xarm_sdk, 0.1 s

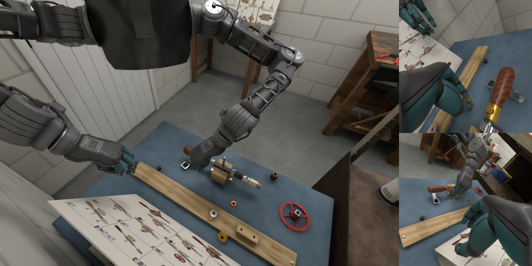R 486 -125 193, 0 0 -100, 18 98 0, 42, tips 15 18 124, 23 76 125, 6 76 125, -10 40 66. L 457 115 78, 1 0 -100, -14 99 -1, 0, tips 15 -36 124, 16 -58 126, 6 -44 66, -10 -41 58. Base. Camera 785 28 614, -66 16 -73, 23 97 1
right.set_servo_cartesian([485.9, -125.1, 192.6, -180.0, 0.2, 169.7])
right.set_gripper_position(375)
right.move_thumb(15.4, 18.2, 124.3)
right.move_index(23.5, 75.6, 125.4)
right.move_middle(5.9, 75.6, 125.3)
right.move_ring(-10.1, 40.4, 65.6)
left.set_servo_cartesian([456.7, 115.3, 77.9, -179.7, 0.6, -171.9])
left.set_gripper_position(4)
left.move_thumb(15.1, -35.6, 124.2)
left.move_index(15.8, -57.8, 125.7)
left.move_middle(6.5, -44.2, 65.9)
left.move_ring(-10.0, -41.2, 57.5)
base.move(0.0, 0.0, 0.0)

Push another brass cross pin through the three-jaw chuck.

right.set_servo_cartesian([485.7, -124.8, 192.5, -180.0, 0.2, 169.7])
right.set_gripper_position(376)
right.move_thumb(15.3, 18.4, 124.3)
right.move_index(23.5, 75.5, 125.4)
right.move_ring(-10.1, 41.0, 65.3)
left.set_servo_cartesian([467.6, 136.9, 125.9, -179.7, 0.6, -162.4])
left.set_gripper_position(0)
left.move_thumb(15.4, -44.0, 121.5)
left.move_index(16.9, -50.1, 122.6)
left.move_middle(6.6, -44.2, 63.9)
left.move_ring(-10.0, -41.4, 57.1)
